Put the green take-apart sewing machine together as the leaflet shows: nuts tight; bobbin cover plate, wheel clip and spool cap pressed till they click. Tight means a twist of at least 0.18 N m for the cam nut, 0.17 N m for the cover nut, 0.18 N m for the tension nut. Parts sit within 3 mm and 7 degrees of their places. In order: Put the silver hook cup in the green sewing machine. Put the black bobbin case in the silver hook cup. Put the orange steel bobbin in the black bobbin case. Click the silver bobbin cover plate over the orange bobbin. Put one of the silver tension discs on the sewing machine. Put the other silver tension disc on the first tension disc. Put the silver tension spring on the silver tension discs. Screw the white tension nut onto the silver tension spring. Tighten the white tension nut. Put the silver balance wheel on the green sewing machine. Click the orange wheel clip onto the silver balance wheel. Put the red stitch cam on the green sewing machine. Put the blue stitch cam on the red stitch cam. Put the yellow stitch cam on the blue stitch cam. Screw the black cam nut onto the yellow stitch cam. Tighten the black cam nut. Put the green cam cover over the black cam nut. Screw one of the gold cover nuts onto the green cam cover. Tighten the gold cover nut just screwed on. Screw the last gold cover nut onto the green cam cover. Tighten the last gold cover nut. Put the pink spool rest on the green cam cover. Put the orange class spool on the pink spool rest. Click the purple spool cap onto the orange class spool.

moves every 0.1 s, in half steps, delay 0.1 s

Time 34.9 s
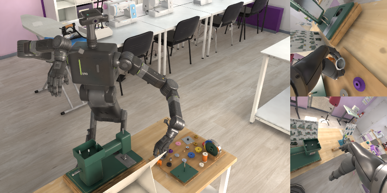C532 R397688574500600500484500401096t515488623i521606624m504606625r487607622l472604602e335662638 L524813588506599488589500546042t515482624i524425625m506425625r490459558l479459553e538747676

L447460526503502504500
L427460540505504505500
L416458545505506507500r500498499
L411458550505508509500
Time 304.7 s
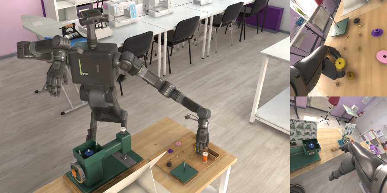C532 R396687573500600500483500401096t515488623i521606624m504606625r487607622l472604602e335663637 L581814603500600500518500598048t515485624i524422626m507422625r490459566l479461560e535752680

Lt501500500i500501500m500501500
Lt501498500i499502500m500502500
Lt500492499i499507499m500506499r500500498l500499498
Lt501486498i499509499m500508498r500500497l501500497
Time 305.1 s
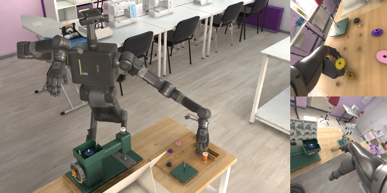C532 R396687573500600500483500401096t515488623i521606624m504606625r487607622l472604602e335663637 L581814603500600500518500598040t515481624i524426626m507426625r490459566l478461559e535752680

Lt501486497l501499497
Lt501485497i499508498m499507498r500500497
Lr500500497l501499498
Lm500508498l500500498
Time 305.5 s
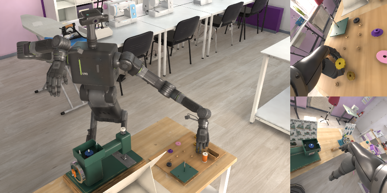C532 R396687573500600500483500401096t515488623i521606624m504606625r487607622l472604602e335663637 L581814603500600500518500598037t515480624i524428625m506428625r491459562l479460556e535752680

Lr499500497l500500498
hold
L496494501r500499497l500499498
L494482499
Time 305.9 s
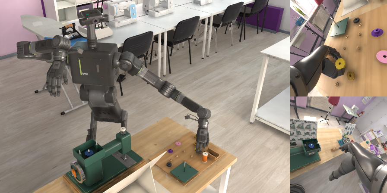C532 R396687573500600500483500401096t515488623i521606624m504606625r487607622l472604602e335663637 L581814603500600500518500598037t515480624i523428625m507428625r490460559l479460554e535752680

L487470494
L465462483m499507498r500499498l500499498
L441460471
L419456460500500502500
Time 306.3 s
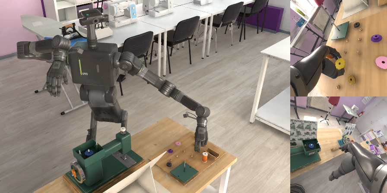C532 R397687573500600500483500401096t515488623i521606624m504606625r487607622l472604602e335663637 L577809601500600500518500598037t515480624i523428625m506428625r490458557l478459552e536752682

L408452453502500502500r499499499
L404450452503500504500
L402448452503502504500
L402446452503502506500
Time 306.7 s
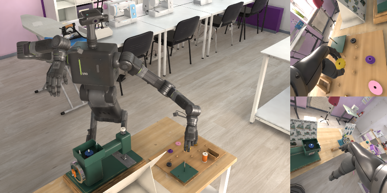C532 R396687573500600500483500401096t515488623i521606624m504606625r487607622l472604602e335663637 L559800591499600501518499598037t515480624i523428625m506428625r490457556l478458551e535753685

L402446452503502506500
L400444453503500506500
L402444456503500504500
L402442456503502504500
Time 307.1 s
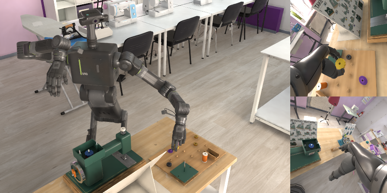C532 R396687573500600500483500401096t515488623i521606624m504606625r487607622l472604602e335663637 L540790582496600504519497598037t515480624i523428625m506428625r490457556l478458551e535752680

L400442457501502504500
L400442457501502506500
L401442459
L403440460
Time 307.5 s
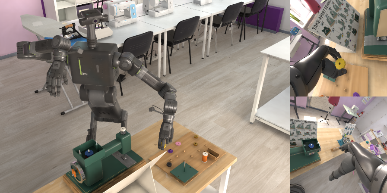C532 R396687573500600500483500401096t515488623i521606624m504606625r487607622l472604602e335663637 L520779573493600505520496598037t515480624i523428625m506428625r490457556l478458551e535750670

L401440461500500502500
L399438461
L399438463
L401440465
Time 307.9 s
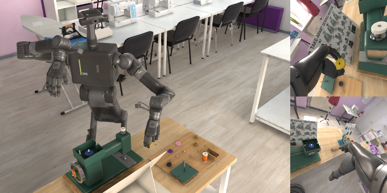C532 R396687573500600500483500401096t515488623i521606624m504606625r487607622l472604602e335663637 L501767565492600506520496598037t515480624i523428625m506428625r490457556l478458551e531748656

L399440465
L398440465498500498500
L398440467
L398440467495500497500
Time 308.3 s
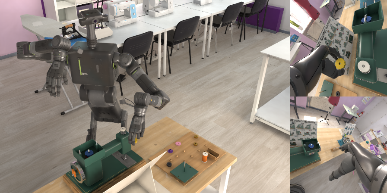C532 R396687573500600500483500401096t515488623i521606624m504606625r487607622l472604602e335663637 L481756557493600505520496598037t515480624i523428625m506428625r490457556l478458551e522747640

L398442467495498497500
L396446467497498496500
L394448466497498496500
L391454464495500497500
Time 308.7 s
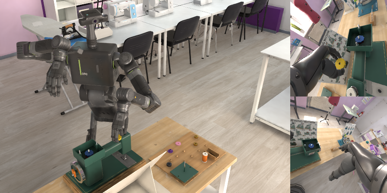C532 R396687573500600500483500401096t515488623i521606624m504606625r487607622l472604602e335663637 L460745550495600504519497598037t515480624i523428625m506428625r490457556l478458551e508743625

L391464464495500497500
L391482464495500497500
L395498462495498497500
L414522465497498496500
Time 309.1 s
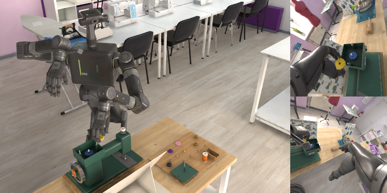C532 R396687573500600500483500401096t515488623i521606624m504606625r487607622l472604602e335663637 L439740542498600502518499598037t515480624i523428625m506428625r490457556l478458551e491736614

L437538471497500496500
L465546483498500498500
L485540492
L498524500
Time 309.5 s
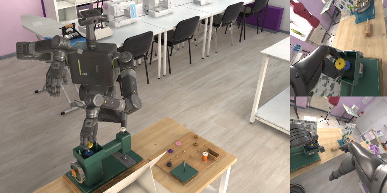C532 R396687573500600500483500401096t515488623i521606624m504606625r487607622l472604602e335663637 L428747537500600501518499598037t515480624i523428625m506428625r490457556l478458551e479736611

hold
hold
L498496502
hold
hold
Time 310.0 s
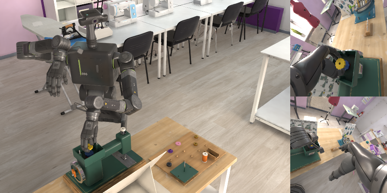C532 R396687573500600500483500401096t515488623i521606624m504606625r487607622l472604602e335663637 L428750536500600500518500598037t515480624i523428625m506428625r490457556l478458551e479738612

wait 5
L501498504
hold
hold
hold
hold
L498502502
L498506500
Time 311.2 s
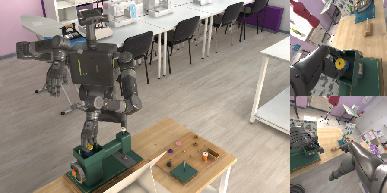C532 R396687573500600500483500401096t515488623i521606624m504606625r487607622l472604602e335663637 L428750537500600500518500598037t515480624i523428625m506428625r490457556l478458551e480738612

L500508500
L500506502
L501506504
L498508502
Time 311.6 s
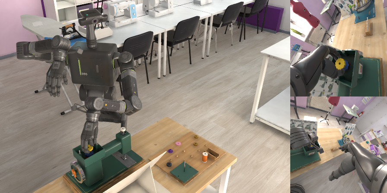C532 R396687573500600500483500401096t515488623i521606624m504606625r487607622l472604602e335663637 L428751536500600500518500598037t515480624i523428625m506428625r490457556l478458551e480738612

L498508502
L498510502
L498510502
L500510502
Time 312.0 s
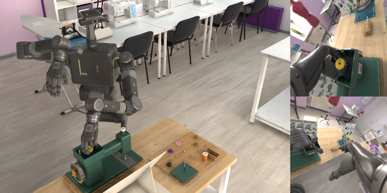C532 R396687573500600500483500401096t515488623i521606624m504606625r487607622l472604602e335663637 L428753536500600500518500598037t515480624i523428625m506428625r490457556l478458551e480740613

L500508502
L501508504
L499510504
L498510502
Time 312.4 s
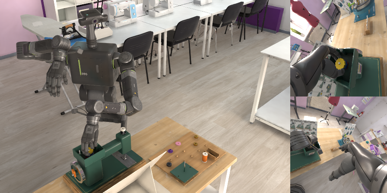C532 R396687573500600500483500401096t515488623i521606624m504606625r487607622l472604602e335663637 L428756536500600500518500598037t515480624i523428625m506428625r490457556l478458551e480741613

L500506502
hold
hold
L498498502t500487498i500506500m500506499
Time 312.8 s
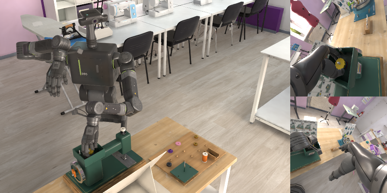C532 R396687573500600500483500401096t515488623i521606624m504606625r487607622l472604602e335663637 L428757536500600500518500598037t515480624i523428625m506428625r490457556l478458551e480742614

Lt500495500i500503500m500503500
Lt500501500i500499500m500499500
hold
Lt500502499i500498499m500498499
Lt500502500i500498500m500498500
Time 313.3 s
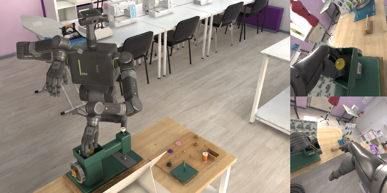C532 R396687573500600500483500401096t515488623i521606624m504606625r487607622l472604602e335663637 L428757536500600500518500598041t515482624i524427625m506426625r490457556l478458551e480742614

Lt500504500i500496500m500496500
Li500496500m500496500r500501501l500501501
Li500497500r500503503
Li500498500r500502506l501502505
Ll501501504
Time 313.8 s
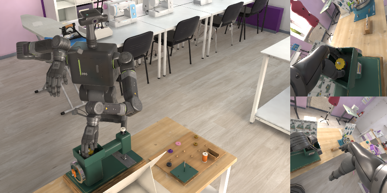C532 R396687573500600500483500401096t515488623i521606624m504606625r487607622l472604602e335663637 L428758536500600500518500598049t515486624i524422625m506422625r490459558l478459552e480742614

Lr500500503l501502504
Lr500500502l501502503
Lt500499500r500500502l501501503
L501496504r500500502l500500502
L501490504r500500502
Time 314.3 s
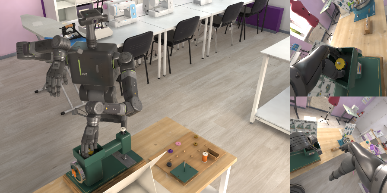C532 R396687573500600500483500401096t515488623i521606624m504606625r487607622l472604602e335663637 L428757536500600500518500598049t515486624i524422625m506421625r490460563l479462558e480742614

L500484502r500500502l500500501
L498474502r500500502l500499501
L498468502
L498464502
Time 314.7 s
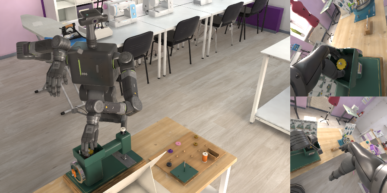C532 R396687573500600500483500401096t515488623i521606624m504606625r487607622l472604602e335663637 L428754536500600500518500598049t515485624i524421625m506421625r490460566l478461559e480741613

L498466502
L499478504
L500488502
hold
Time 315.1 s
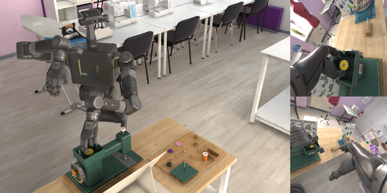C532 R396687573500600500483500401096t515488623i521606624m504606625r487607622l472604602e335663637 L428749536500600500518500598049t515485624i524421625m506421625r490460566l478461559e479738612

L500496502
hold
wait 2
L503482504t500495500i500504500m500504500
L511466504t501496500i500502500m500501500
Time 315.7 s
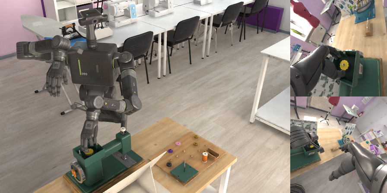C532 R396687573500600500483500401096t515488623i521606624m504606625r487607622l472604602e335663637 L428749536500600500518500598049t515485624i524422625m506422625r490460566l478461559e479738612

L530454510t501492500i500504500m500503500r500500498l501500499
L551456518498502500500t500498500m500502500r501500500l501500500
L575462529496502503500t500496500i500503500m500503500r500500499
L591474539497502505500t500502500i500501500m500501500r500500501l500500501
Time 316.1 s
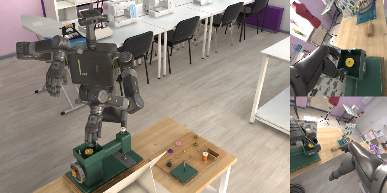C532 R396687573500600500483500401096t515488623i521606624m504606625r487607622l472604602e335663637 L433742538500600500518500598039t515479624i524425625m506425625r490460565l479461559e483735611

L602490545497504505500m500501500
L604500547497504505500t500502500
L602514547499504504500
L600522547499504504500e591522565
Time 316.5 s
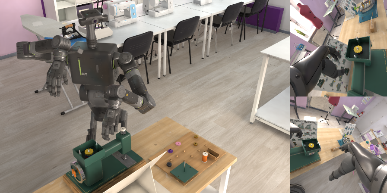C532 R396687573500600500483500401096t515488623i521606624m504606625r487607622l472604602e335663637 L455739547496600496520505598039t515480624i524426625m506426625r490460566l479461560e499740618

L598530546496504503500
L598536546496502503500
L594544544498502502500
L594550542500502502500
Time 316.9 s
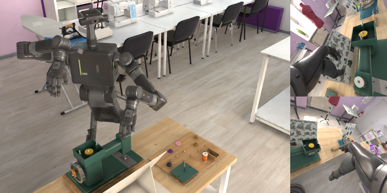C532 R396687573500600500483500401096t515488623i521606624m504606625r487607622l472604602e335663637 L475746555494600494522507597039t515480624i524426625m506426625r490460566l479461560e517744633

L591556539
L588558535
L586564533
L582566530502498498500
